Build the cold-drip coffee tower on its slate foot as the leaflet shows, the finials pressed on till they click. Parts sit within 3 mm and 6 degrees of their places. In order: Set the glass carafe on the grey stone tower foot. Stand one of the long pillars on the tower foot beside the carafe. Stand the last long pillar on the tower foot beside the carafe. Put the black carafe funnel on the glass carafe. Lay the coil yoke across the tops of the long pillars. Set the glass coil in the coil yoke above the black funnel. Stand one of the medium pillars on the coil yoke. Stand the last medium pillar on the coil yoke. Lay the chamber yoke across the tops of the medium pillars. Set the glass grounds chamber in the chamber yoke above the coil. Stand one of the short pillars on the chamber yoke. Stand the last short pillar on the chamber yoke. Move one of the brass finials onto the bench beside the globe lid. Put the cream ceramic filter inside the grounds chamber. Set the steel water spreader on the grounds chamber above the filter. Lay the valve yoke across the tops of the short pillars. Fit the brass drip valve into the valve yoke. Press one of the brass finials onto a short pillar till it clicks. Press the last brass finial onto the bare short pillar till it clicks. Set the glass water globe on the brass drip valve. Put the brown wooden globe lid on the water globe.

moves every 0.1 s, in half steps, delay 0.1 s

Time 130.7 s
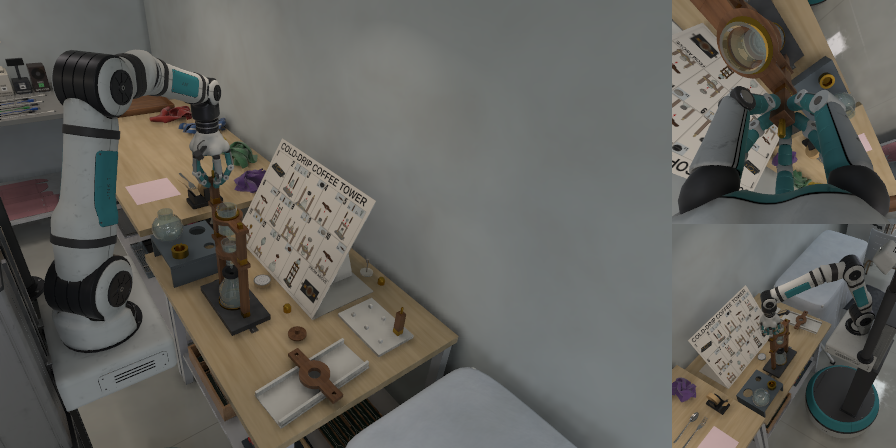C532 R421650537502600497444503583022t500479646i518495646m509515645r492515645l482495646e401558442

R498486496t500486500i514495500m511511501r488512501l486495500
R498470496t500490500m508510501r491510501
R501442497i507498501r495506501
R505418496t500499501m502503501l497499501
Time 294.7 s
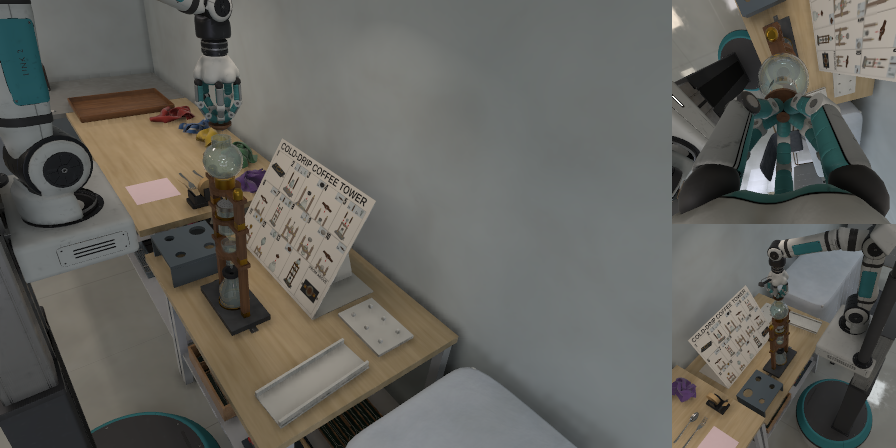C532 R434598520500600499580500441010t500486645i512495645m508510645r492510644l487495645e371506445

hold
R500502496
hold
hold
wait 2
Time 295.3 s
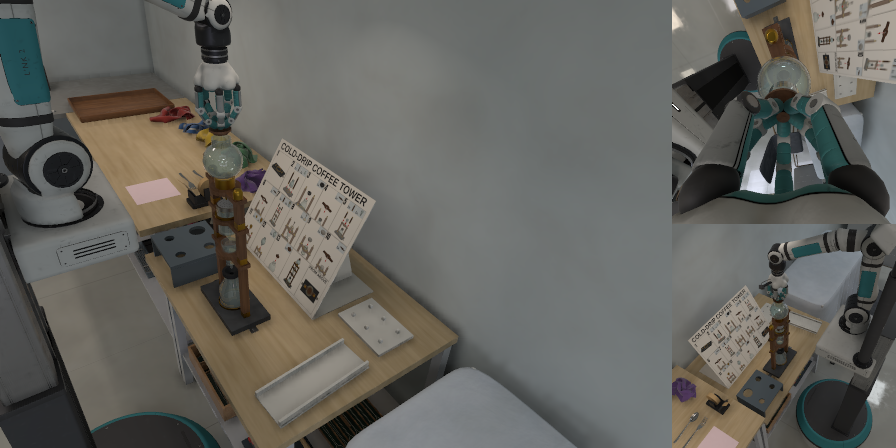C532 R433601520500600500581500441010t500486645i512495645m508510645r492510644l487495645e372506446

hold
R502500495
hold
Rt499511494m495491494l516502490
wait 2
R500504496
R500510496502500499500
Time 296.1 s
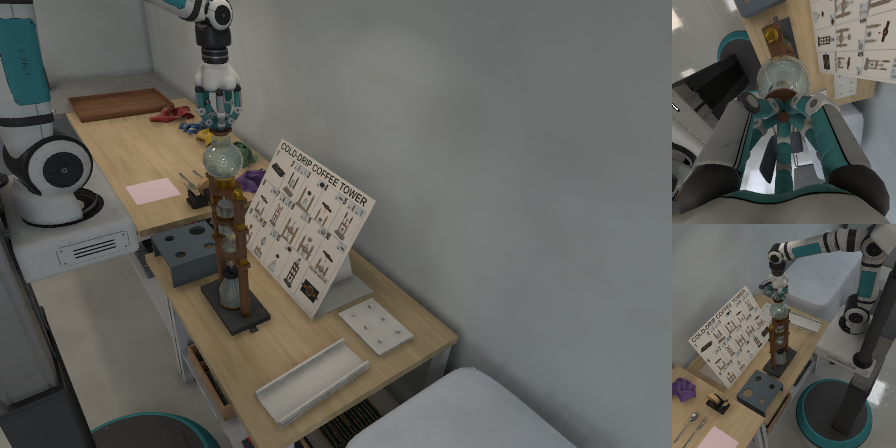C532 R434601520500600500581500441010t500486645i513495645m508510645r492510644l487495645e372506446

R500514496
R500514496
R500512496
R501510497
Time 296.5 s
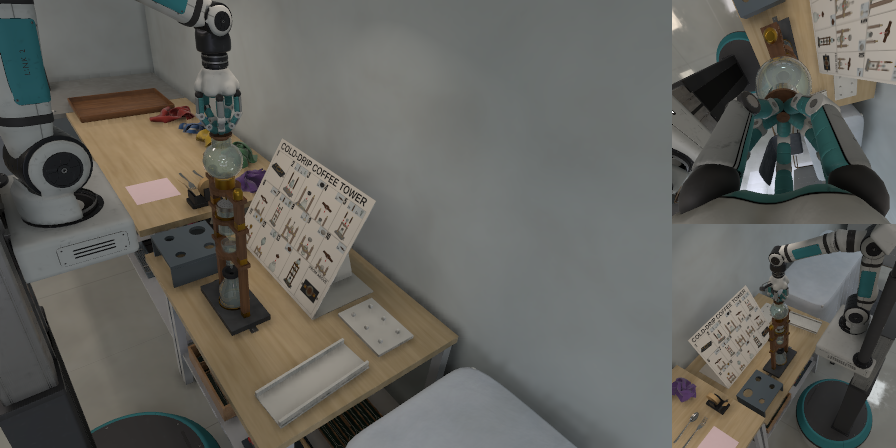C532 R434604520500600501581500441010t500486645i513495645m508510645r492510644l487495645e372506446

hold
hold
hold
R498500496t500506497i493501496m498495497r503494496l508501495
R498502496t500500499i499500500m500499500r500499500l501500500
